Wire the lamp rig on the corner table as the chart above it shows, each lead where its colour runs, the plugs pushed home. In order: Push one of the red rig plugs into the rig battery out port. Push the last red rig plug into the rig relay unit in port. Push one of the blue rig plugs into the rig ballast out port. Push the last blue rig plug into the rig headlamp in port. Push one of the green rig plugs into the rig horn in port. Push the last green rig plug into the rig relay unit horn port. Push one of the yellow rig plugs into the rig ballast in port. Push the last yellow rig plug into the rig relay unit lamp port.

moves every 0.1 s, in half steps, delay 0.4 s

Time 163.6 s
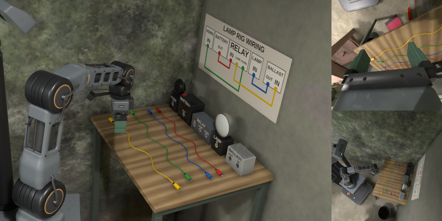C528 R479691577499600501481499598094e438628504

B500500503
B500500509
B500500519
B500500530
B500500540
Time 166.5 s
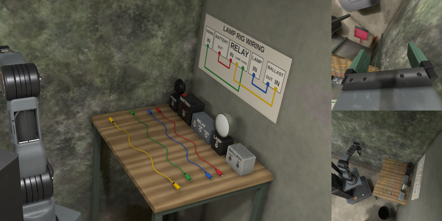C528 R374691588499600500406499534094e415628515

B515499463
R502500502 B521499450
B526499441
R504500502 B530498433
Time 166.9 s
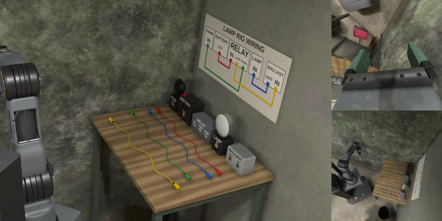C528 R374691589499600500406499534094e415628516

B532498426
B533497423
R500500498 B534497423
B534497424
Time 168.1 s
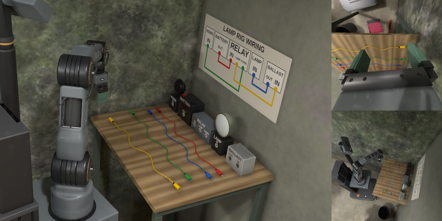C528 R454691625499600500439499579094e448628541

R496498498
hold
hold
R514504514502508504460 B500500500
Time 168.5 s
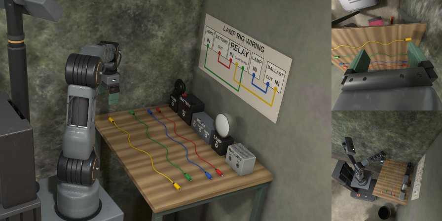C528 R462691626499600500443499582094e454628543

R528506528504516508460
R546512544506526514460
R554514553508534518460
R561516559510542522460
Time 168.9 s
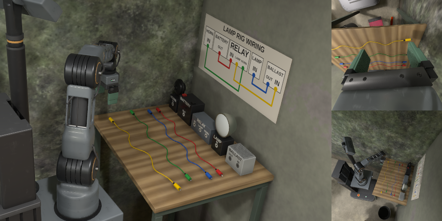C528 R462691626499600500443499582094e454628543

R563516561512544524465
R563516559514546526500
R561518557516546528500
R560518553516544528500
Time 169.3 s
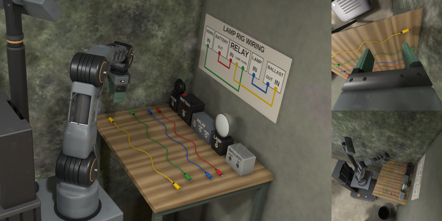C528 R471694636488599506462490592066e457630551

R558516553514544528500
R556516553514544530500
R556518553516544530500
R556518553516544530500
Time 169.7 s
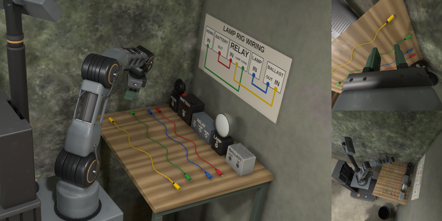C528 R484697649474594521497477597036e464634560

R555518555514542532500
R555518557514542532500
R557520559516542532500
R557522561516540532500
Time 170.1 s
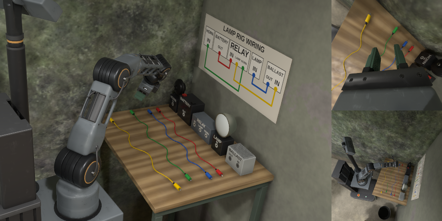C528 R496701660464584540533471590036e473639567

R557528565516540534500
R555546571514538536500
R547564570512536536500
R529576558508528532500
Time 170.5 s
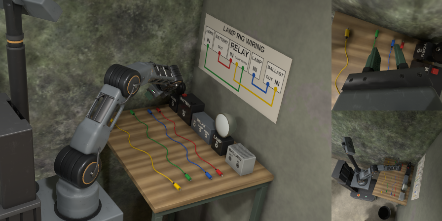C528 R508704672460570559564476573036e481647574

R512574542504520526500
R500558528500512516500
R498542518500506508500
R496520508500502504500
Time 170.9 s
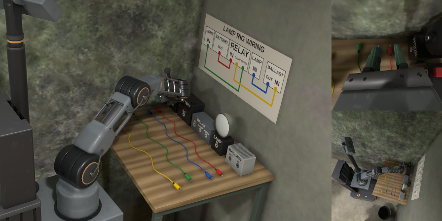C528 R519715686462555575585490551036e490661582

R498506502
hold
R500500500
hold
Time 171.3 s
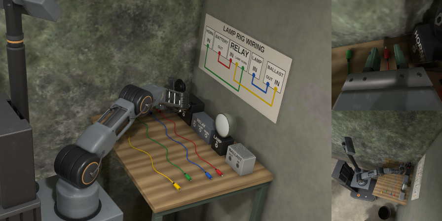C528 R519726692462550578590500544036e493671587

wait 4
R492510502
R486520506500498500500
R488524506
R496520502500500500492
R500512500
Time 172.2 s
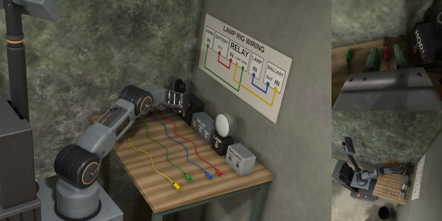C528 R519726692461550578590500544036e493672588

R500508500
hold
hold
R500500500500500500472
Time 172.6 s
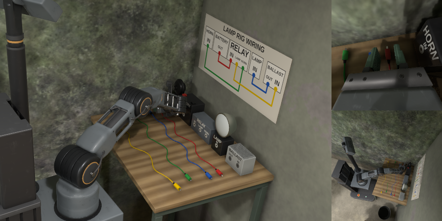C528 R517731692461550577589500545036e493674589

hold
hold
hold
hold
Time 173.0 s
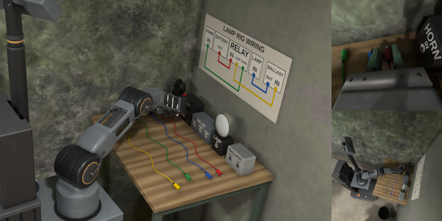C528 R517732693461550577589500545024e493674589

hold
R500480498500504498500
R500462496500510498500
R500448490496522500500
R504452480492536502500
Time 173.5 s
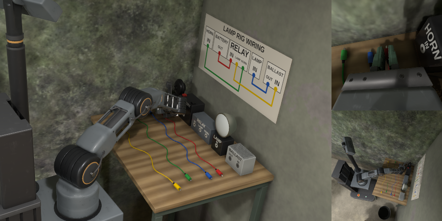C528 R517732693461550577589500545012e493674589

R508458470490546502500
R510468462488552504500
R512480460488554504500
R512488460490554502500
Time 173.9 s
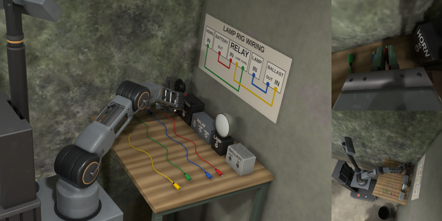C528 R517724691470552580594501534012e490667587

R512496462492556500500
R514500462494556498500
R514502464496556498500
R514504462496556496500
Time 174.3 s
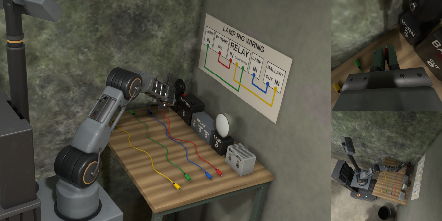C528 R520718683500558582600505497012e483652579

R518506464498556494500
R522508466502554492500
R528512472504554490500
R534516478504554490500
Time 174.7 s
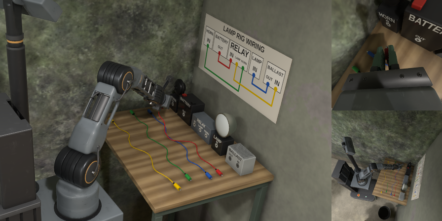C528 R523718676532561573591503458012e475645574

R538520490506548490500
R540522500506540490500
R534520510506528492500
R524516512504516494500
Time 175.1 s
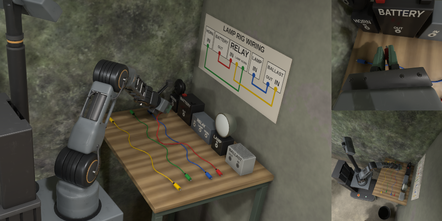C528 R528720669561557555567500426012e471644575

R514508508502508496500
hold
R500500500
hold
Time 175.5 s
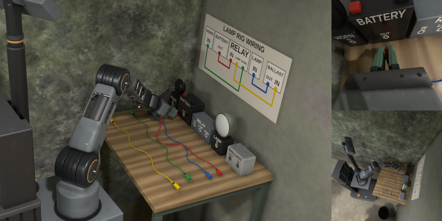C528 R535724669576551540546500411012e473651583

hold
hold
hold
hold
R508500504
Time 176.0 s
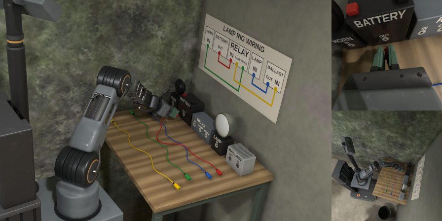C528 R536725670578550538544500410012e473653585

R514502508
R516504508
R516502508
R516500508
R514502506
R512500504
R510498504
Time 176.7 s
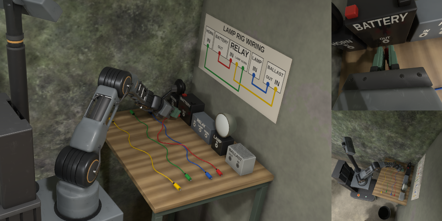C528 R538726671578550538544500410012e474655586

R510498506
R512498506
R514500506
R516500506
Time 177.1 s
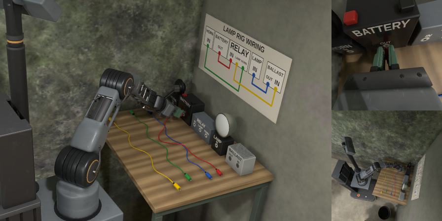C528 R541726673578550538544500410012e476657587

R518500508
R518498508
R518498508502500498500
hold
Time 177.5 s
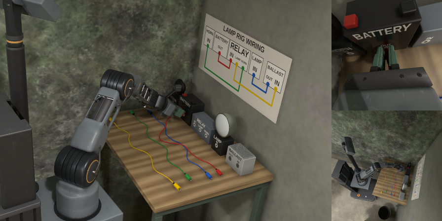C528 R542726674577551538545500410012e476658587

R518498506
hold
R516498506
R508500502
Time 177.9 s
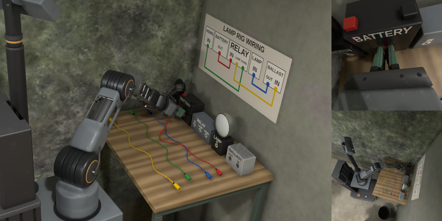C528 R543726674577552538545499411012e477658588

R500500498
R496500498
hold
hold
R500500496500500500511
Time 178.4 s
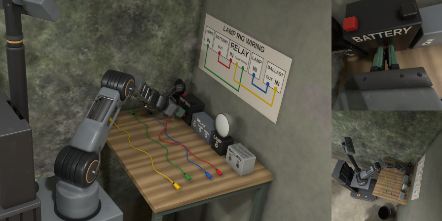C528 R543726674577551539545500411012e477658587

R498500498
hold
hold
R498498498500500500513
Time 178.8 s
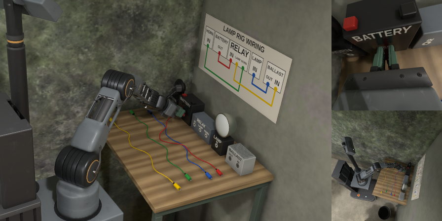C528 R543726674577550539545500411012e477658587

R490484492
R480468482500502500500
R474454460500508500500
R481454432500516502500
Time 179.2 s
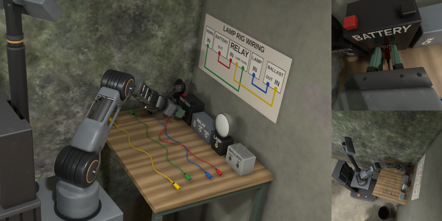C528 R543726674577550539545500411027e477658587

R503466402500530502500
R525484382498542502500
R539498376498552502500
R543502378500556502500
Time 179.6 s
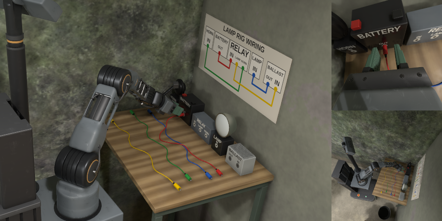C528 R539719668579550537542500409036e474652583

R543502382500558502500
R541502388498558500500
R541504394498558500500
R543504398500558498500
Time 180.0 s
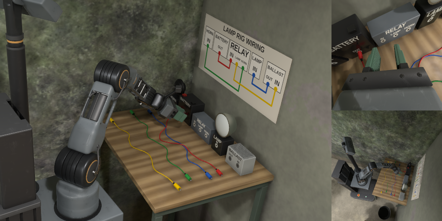C528 R544716644585551511513500401036e472644575

R543504398500558498500
R541504400500558498500
R541502398500558498500
R543504398500558498500
